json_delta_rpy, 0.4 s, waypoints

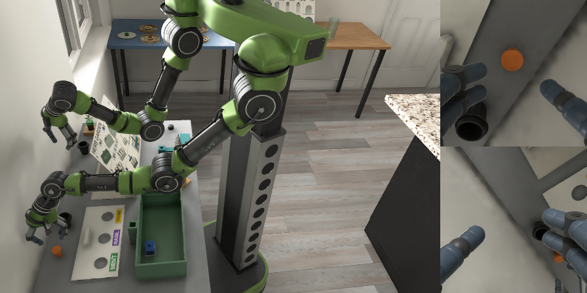R 551 -304 1072, 1 0 -100, -61 79 0, 53, tips 0 -36 145, 12 34 147, -12 34 147. L 688 -38 891, 0 0 -100, 100 1 0, 48, tips 0 33 145, 12 -32 147, -12 -32 147. Base. Camera 613 828 1916, -44 -63 -64, -85 53 6

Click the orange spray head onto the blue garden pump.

{"right": {"position": {"x": 0.6, "y": 0.0, "z": -29.1}, "grip": 0.43, "thumb": {"thumb_x": 0.0, "thumb_y": 0.3, "thumb_z": 0.0}, "index": {"index_x": 0.0, "index_y": -0.1, "index_z": 0.0}, "middle": {"middle_x": 0.0, "middle_y": -0.1, "middle_z": 0.0}}, "left": {"position": {"x": -0.2, "y": 0.0, "z": -29.6}, "thumb": {"thumb_x": 0.0, "thumb_y": 0.2, "thumb_z": 0.0}, "index": {"index_x": 0.0, "index_y": 0.1, "index_z": 0.2}, "middle": {"middle_x": 0.0, "middle_y": 0.1, "middle_z": 0.2}}, "base": {"forward": -0.1, "left": 0.0, "turn_left": 0.0}}
